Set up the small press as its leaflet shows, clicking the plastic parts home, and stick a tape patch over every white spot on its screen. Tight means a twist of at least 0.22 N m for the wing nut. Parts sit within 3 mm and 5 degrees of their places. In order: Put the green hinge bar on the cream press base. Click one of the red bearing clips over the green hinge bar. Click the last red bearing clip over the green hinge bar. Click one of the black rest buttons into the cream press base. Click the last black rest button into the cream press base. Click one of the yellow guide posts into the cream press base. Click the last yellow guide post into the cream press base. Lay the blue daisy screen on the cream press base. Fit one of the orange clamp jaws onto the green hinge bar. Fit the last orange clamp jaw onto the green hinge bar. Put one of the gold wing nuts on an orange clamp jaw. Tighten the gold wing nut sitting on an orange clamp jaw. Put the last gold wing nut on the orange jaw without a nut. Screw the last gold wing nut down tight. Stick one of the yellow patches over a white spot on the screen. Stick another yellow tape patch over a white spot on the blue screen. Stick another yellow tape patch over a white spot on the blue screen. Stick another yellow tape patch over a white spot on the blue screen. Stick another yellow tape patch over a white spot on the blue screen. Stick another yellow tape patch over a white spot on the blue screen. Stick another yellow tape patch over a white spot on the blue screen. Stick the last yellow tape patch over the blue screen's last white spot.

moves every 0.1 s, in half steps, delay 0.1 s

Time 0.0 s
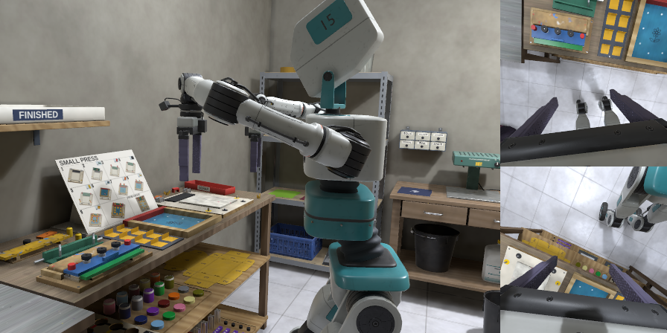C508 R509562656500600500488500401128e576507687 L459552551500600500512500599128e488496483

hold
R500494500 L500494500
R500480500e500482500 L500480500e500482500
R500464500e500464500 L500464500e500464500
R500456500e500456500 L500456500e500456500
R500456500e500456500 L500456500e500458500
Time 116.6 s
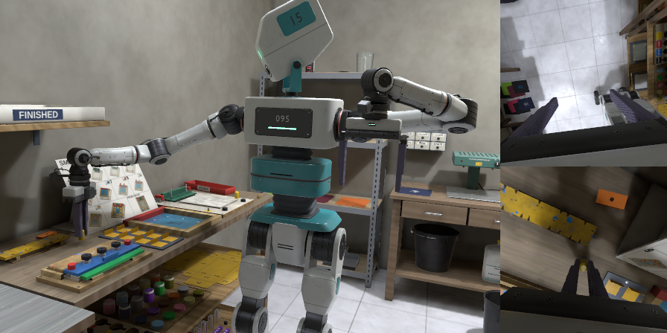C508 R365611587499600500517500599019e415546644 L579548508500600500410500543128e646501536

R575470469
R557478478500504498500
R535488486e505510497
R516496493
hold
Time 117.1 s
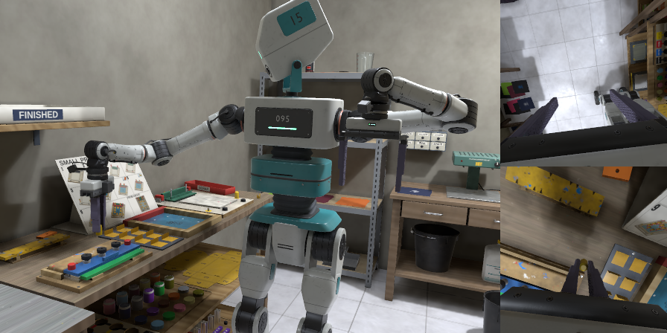C508 R380605581500600500520500598019e416548646 L579548508500600500410500543128e646501536

R500498500
hold
R500500500
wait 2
R502502502
hold
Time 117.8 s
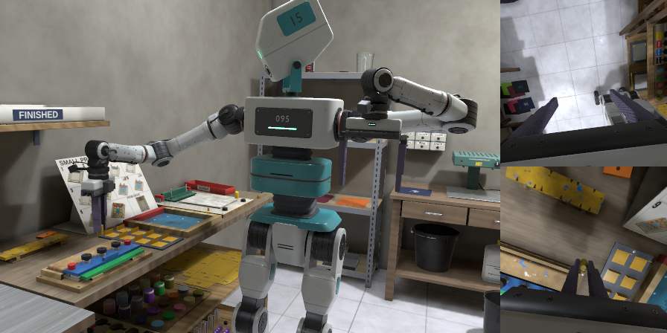C508 R380605581500600500520500598019e416548646 L579548508500600500410500543128e646501536

hold
hold
B498500500
B493500500
B485500501
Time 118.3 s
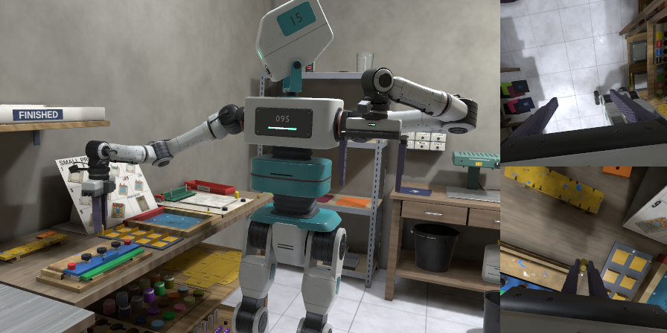C508 R380605582500600500520500598019e416548647 L579548509500600500410500543128e646501536

B477500501
B470500502
B463500502
B456500502
B451500502
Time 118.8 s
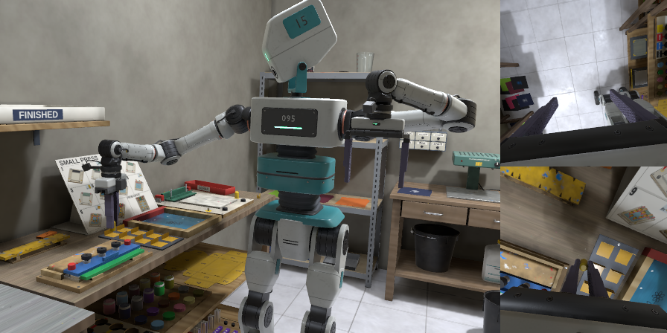C508 R388605597500600500520500598019e424548663 L588548526500600500409500542128e655501554

B446500503
B441500503
B437500503
B435499503
B433499504
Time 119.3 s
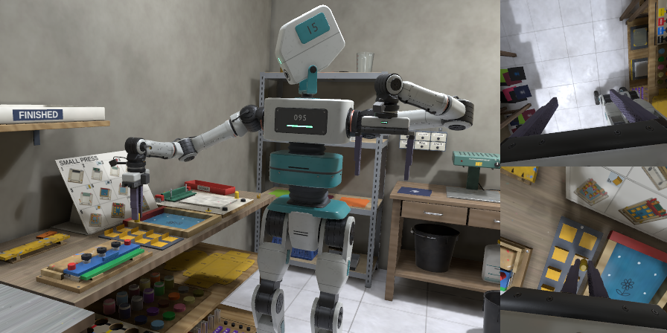C508 R402605623500600500519500598019e435548686 L602548554500600500409500541128e666501579

B431500504
B431500503
B432500503
B433500503
B435500503
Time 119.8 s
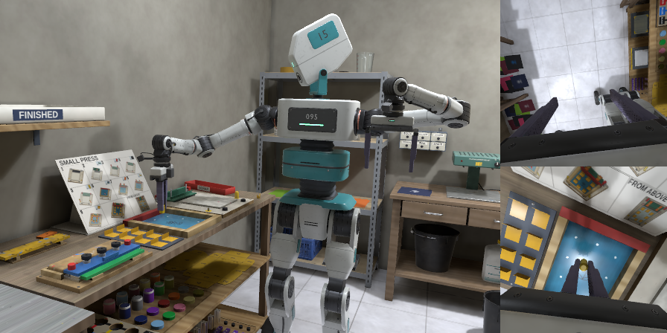C508 R419605659500600500517500598019e453548726 L620548593500600500408500540128e687501622

B438500503
B442500503
B446500503
B451499503
B458499502
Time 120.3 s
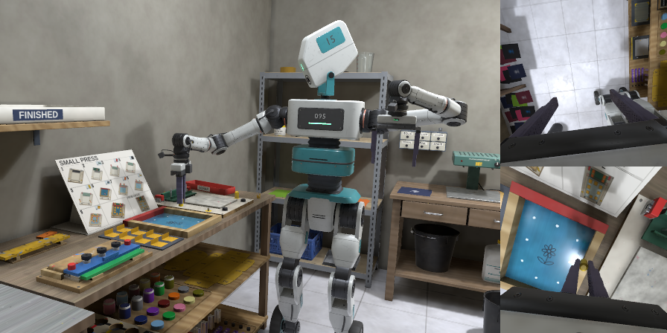C508 R433605687500600500516500599019e466548753 L634548623500600500408500539128e700501653

B464500502
B471501502
R500500498 B478500501
B486500500
B493500500
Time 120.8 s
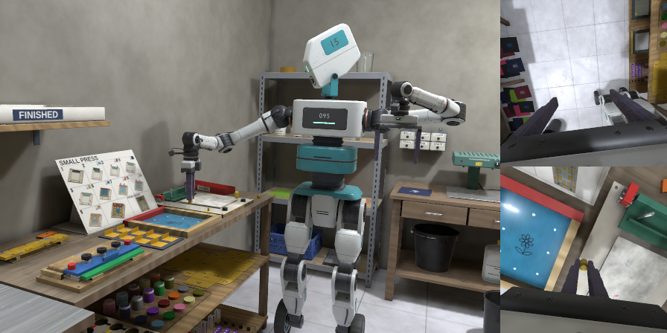C508 R439605700500600500516500599019e471548766 L641548637500600500408500538128e706501667

hold
hold
hold
hold
R507484497
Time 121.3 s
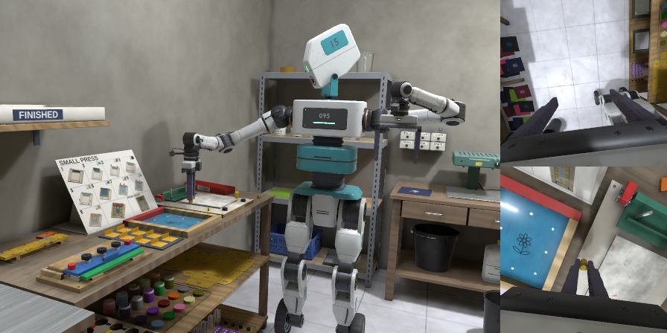C508 R439605700500600500516500599019e472548767 L641548637500600500408500538128e706501667

R521472490
R548478478
R572494465e505508489
R578506464e503506486
R571510467
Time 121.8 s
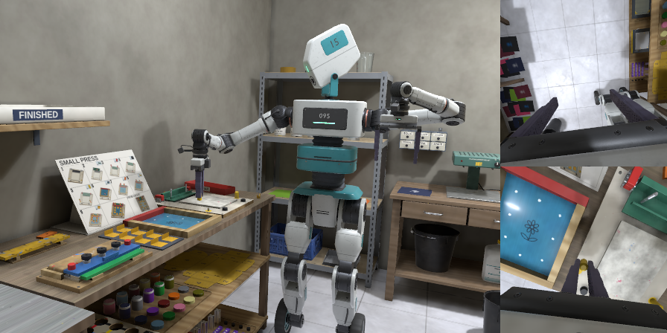C508 R453601693499600500516500599019e472548764 L641548637500600500408500538128e706501667

R546520478
R518526492
R504518499
R500508500
hold
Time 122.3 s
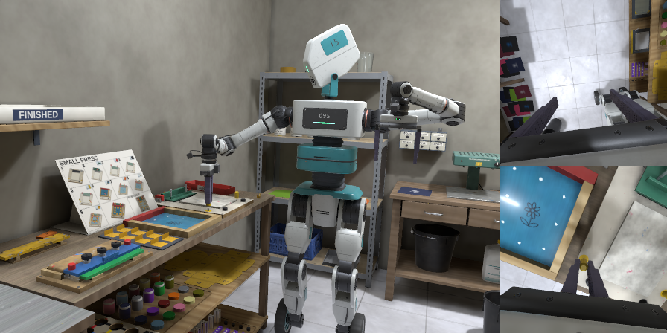C508 R459606690500600500516500599019e474551763 L641548637500600500408500538128e706501667

R500500500
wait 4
R498498500
hold
hold
hold
R500508500
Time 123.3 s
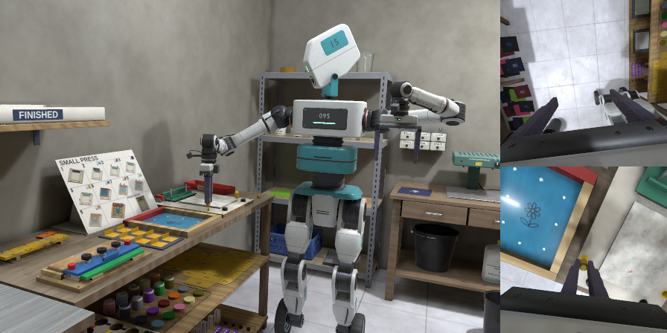C508 R459606690500600500516500599019e474551763 L641548637500600500408500538128e707501667

R500518502
R502522502
R502520500
R500520500
R500516500
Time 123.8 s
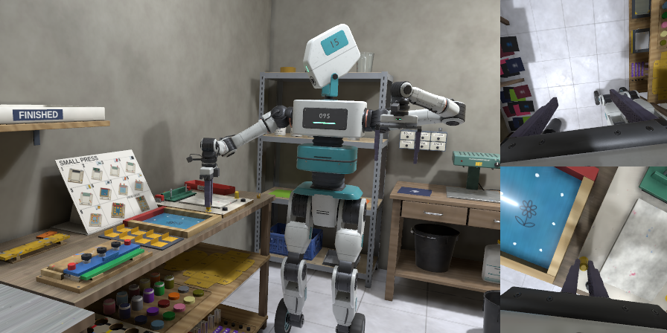C508 R459610690500600500516500599019e474552763 L641548637500600500408500538128e707501667

R500510500
hold
R500504500500502500500
hold
R500504500500500500500
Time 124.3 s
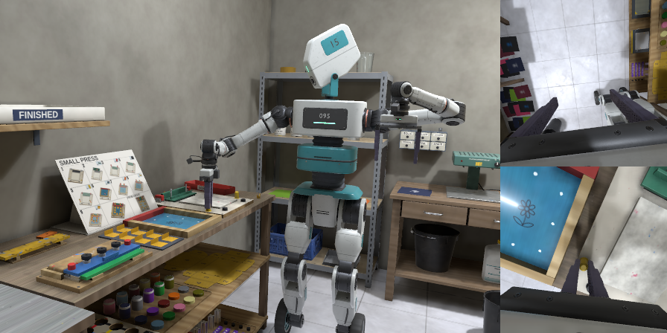C508 R459611690500600500516500599019e474553764 L641548637500600500408500538128e706501667

R500506500
R500512500
R500520500
R500528500
R500534500
hold
R500530500
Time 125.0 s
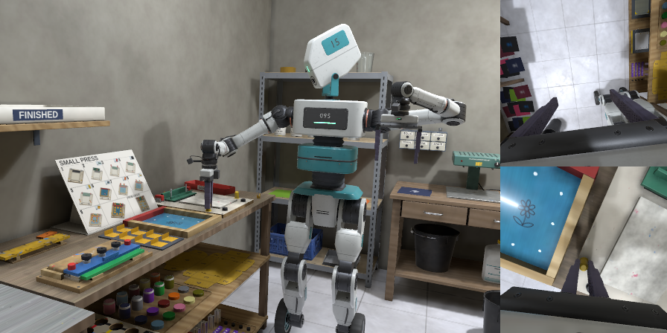C508 R459612690500600500516501599019e475553763 L642548637500600500408500538128e707501667

R500520500
R500508500
R500502500
R500496500
hold
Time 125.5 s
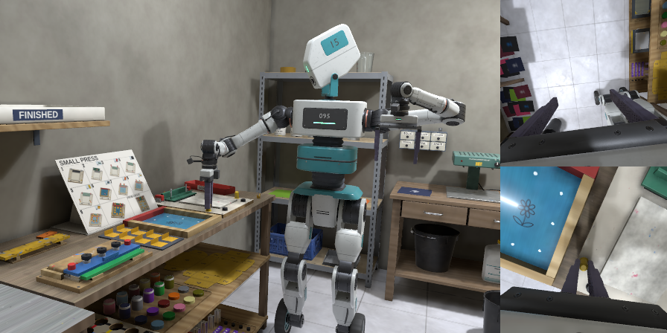C508 R459612690500600500516500599019e474553764 L641548637500600500408500538128e706501667

hold
R500498500500500500513
R500500500
hold
R502498500
R502496500
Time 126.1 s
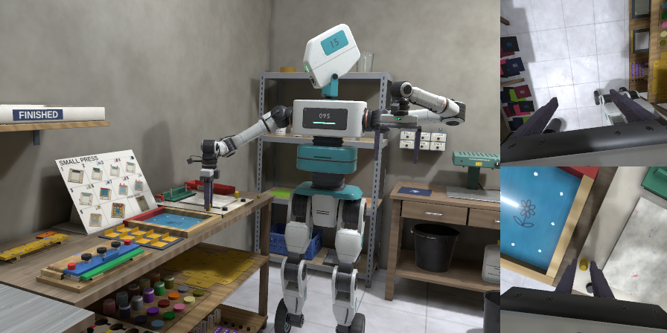C508 R459612690500600500516501599032e474553764 L641548637500600500408500538128e706501667

R500490500
R500474500
R501462496500502500509
R504460481500506500500
R504464466500508498500
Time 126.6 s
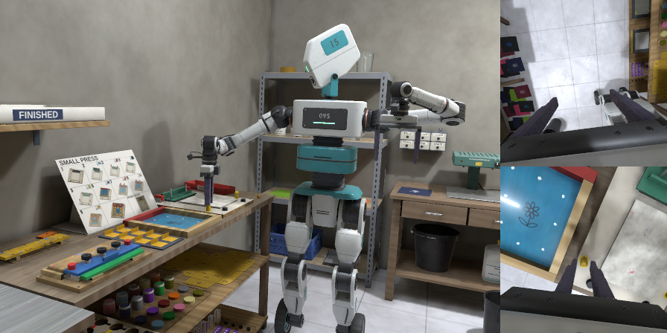C508 R460605690499600499517501598032e473551762 L641548637500600500408500538128e706501667

R493480459502514498500e498484454
R474494461502518500500
R444500477500522502500
R419504494498522502500
R422518501498518500500
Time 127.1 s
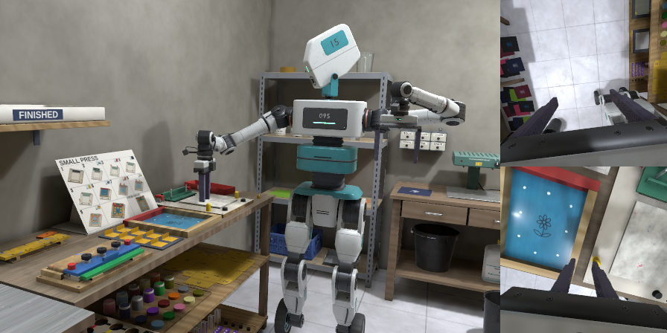C508 R454601681500600501531499595041e473548752 L641548637500600500408500538128e707501667

R442532503500514500500
R469536501500508502500
R488530499
R498518500
R500508500
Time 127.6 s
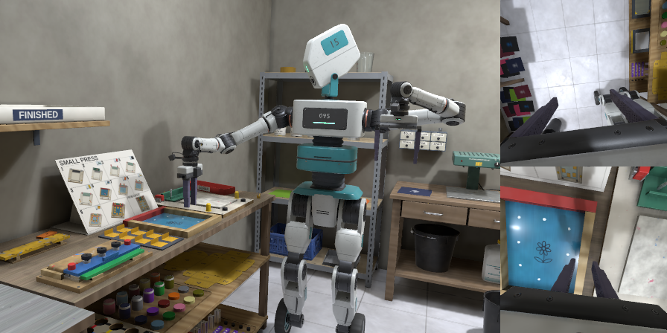C508 R440609681500600500541500591041e474547748 L641548637500600500408500538128e707501667

hold
hold
hold
R498510500
R496522499
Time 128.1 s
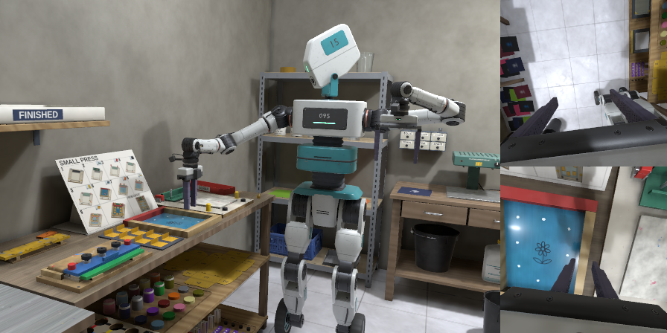C508 R440610681500600500541500591041e474547748 L641548637500600500408500538128e707501667

R498532500
R498532500
R500522500
R500512500500500500460
R500508500
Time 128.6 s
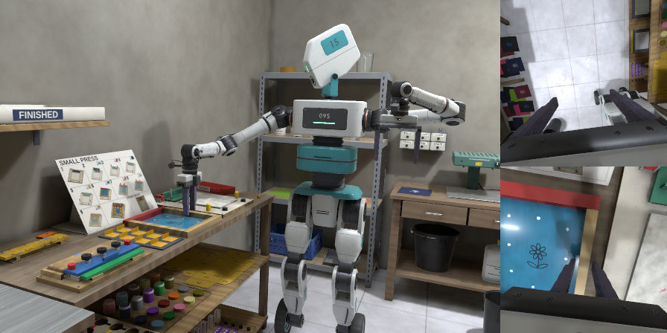C508 R440617681500600500541500591041e475549748 L641548637500600500408500538128e707501667

R500506500
R500504500
hold
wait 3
R500488500
R500470500
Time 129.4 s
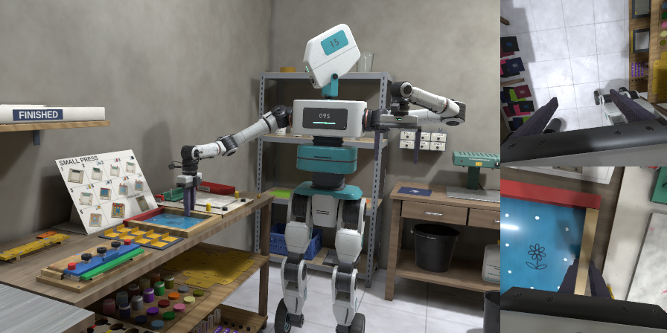C508 R440617681500600501541499591025e475549747 L641548637500600500408500538128e707501667

R498444500
R502426502
R507428516
R515444534498498502500
R524466557
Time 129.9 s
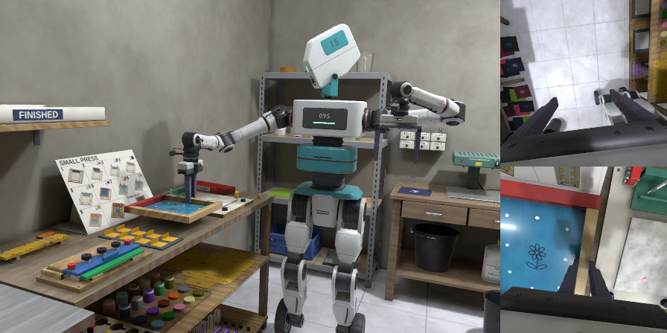C508 R442601685500600501541500591025e472544753 L641548637500600500408500538128e706501667

R531484571498498500500
R531494569498498500500e493498583
R528496558500498500500
R520498539500498500500
R511498523
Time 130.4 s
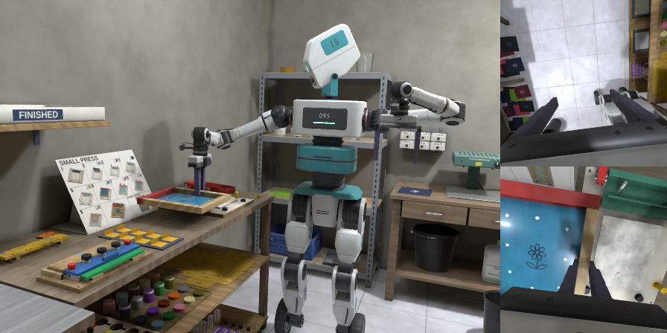C508 R449599702499600501539499592025e470543773 L641548637500600500408500538128e707501667

hold
R500498502
hold
R500498498496500501500
hold
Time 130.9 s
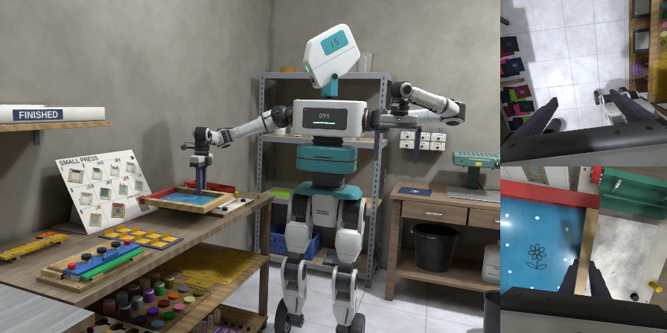C508 R450599703500600501539499592025e469542774 L641548637500600500408500538128e707501667

hold
hold
B491500499
B476500497
B461500494
